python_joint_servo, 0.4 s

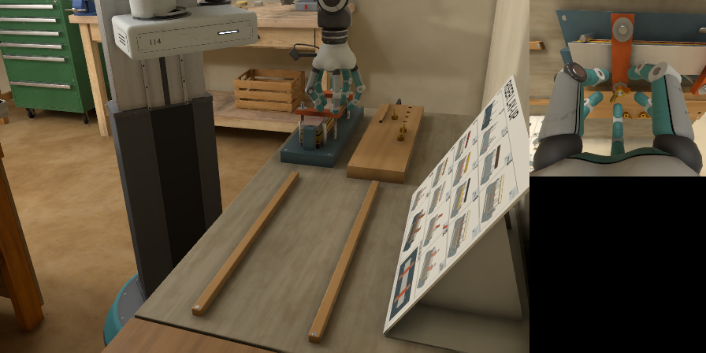R joints -47 31 122 0 27 -35, 357 321 91, 0 0 -100, 15 99 0, 56, tips 0 -35 146, 36 -12 146, 22 30 146, -22 30 147, -32 -10 146. Torso joints 815. Camera 1382 -328 491, -82 37 -44, 43 90 -5
arm.servo_j([-0.821, 0.536, 2.130, 0.004, 0.469, -0.602])
arm.gripper.move(0.056)
arm.move_thumb(0.000, -0.035, 0.146)
arm.move_index(0.036, -0.012, 0.146)
arm.move_middle(0.022, 0.030, 0.146)
arm.move_ring(-0.022, 0.030, 0.147)
arm.move_little(-0.032, -0.010, 0.146)
torso.move(0.815)

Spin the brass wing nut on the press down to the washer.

arm.gripper.move(0.070)
arm.move_thumb(0.000, -0.043, 0.146)
arm.move_index(0.041, -0.013, 0.146)
arm.move_middle(0.025, 0.035, 0.147)
arm.move_ring(-0.026, 0.035, 0.146)
arm.move_little(-0.041, -0.013, 0.146)
